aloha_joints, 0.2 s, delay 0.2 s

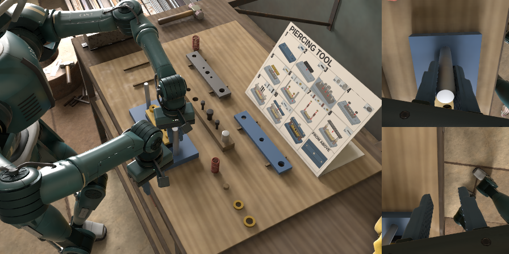R joints 120 39 -125 102 -70 72 99, 466 -197 144, 1 0 -100, -72 -69 0, 35. L joints 98 7 -101 72 -79 83 -11, 508 -9 120, 0 0 -100, -96 -27 0, 20. Torso joints 428. Base. Camera 605 -768 1065, -4 65 -76, 100 6 -1
[1.713, 0.125, -1.770, 1.263, -1.386, 1.445, -0.189, 0.18, 2.092, 0.686, -2.175, 1.774, -1.224, 1.257, 1.720, 0.32, 0.428, 0.000, 0.000, 0.000]

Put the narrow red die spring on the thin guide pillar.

[1.711, 0.122, -1.770, 1.259, -1.386, 1.445, -0.190, 0.31, 2.092, 0.686, -2.175, 1.774, -1.224, 1.257, 1.720, 0.32, 0.428, 0.000, 0.000, 0.000]
